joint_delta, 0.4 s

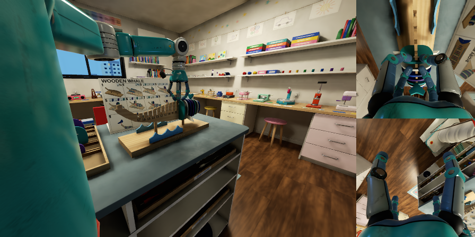R joints 123 68 -89 110 -54 90 156, 372 -196 1179, 0 0 -100, 0 100 0, 126, tips 0 -73 123, 72 0 123, 0 72 123, -72 0 123. L joints 66 79 -56 74 -88 94 147, 497 525 1011, 1 0 -100, -73 69 -1, 25, tips 0 20 122, 19 0 122, 0 -19 122, -18 0 121. Torso joints 450. Base. Head 52 17. Camera 135 73 1088, 59 75 -30, 78 -62 0

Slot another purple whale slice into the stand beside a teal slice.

R500499500499500500500500 L501499500498500501499509t500502501i504500501m500494502r491500503 B500500500
